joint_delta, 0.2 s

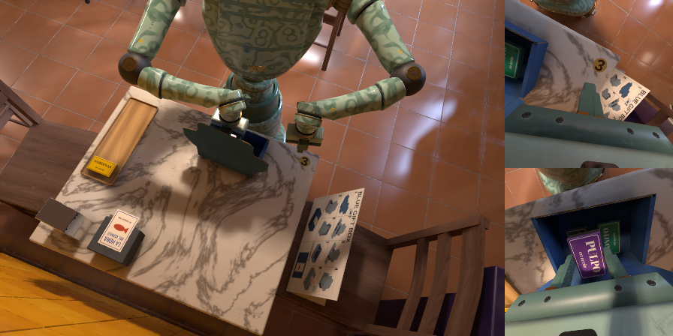R joints 71 26 -86 108 100 -109 132, 403 -74 858, 0 0 -100, 29 96 0, 53. L joints 86 38 -99 109 105 -101 100, 430 169 878, 0 10 -100, 8 99 10, 0. Torso joints 329. Base. Camera 943 -45 1857, -40 5 -92, -6 99 8

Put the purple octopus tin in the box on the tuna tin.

R511425499420501506521490 L500500500501500500500500 B500500500
